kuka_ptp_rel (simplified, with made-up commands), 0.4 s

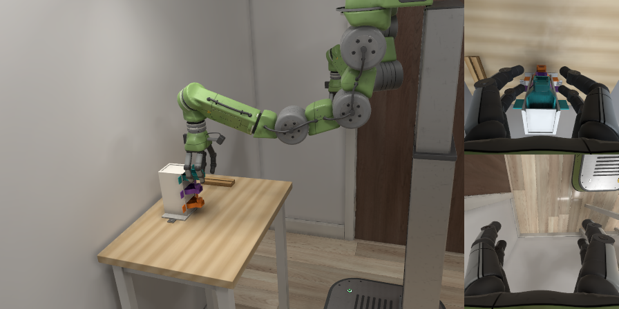R joints 61 -25 87 45 129 135 -22, 271 -546 926, 0 0 -100, 0 100 0, 126, tips 18 -74 147, 18 74 147, -18 74 147, -18 -74 147. L joints 10 9 52 52 119 150 18, 560 281 948, 0 0 -100, 0 100 0, 57, tips 18 36 146, 18 -36 146, -18 -37 147, -18 38 146. Torso joints 740. Camera -48 1380 1502, 38 -85 -37, -92 -38 -9

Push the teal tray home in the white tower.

L: PTP_REL {A1 -0.11, A2 1.83, A3 -1.61, A4 -0.53, A5 0.58, A6 -0.70, A7 0.69}
L: GRIP(34.4)
L: SET_thumb({thumb_x 0.0, thumb_y -3.5, thumb_z 0.1})
L: SET_index({index_x 0.0, index_y 2.5, index_z 0.1})
L: SET_middle({middle_x 0.0, middle_y 2.8, middle_z 0.1})
L: SET_ring({ring_x 0.0, ring_y -3.4, ring_z 0.1})
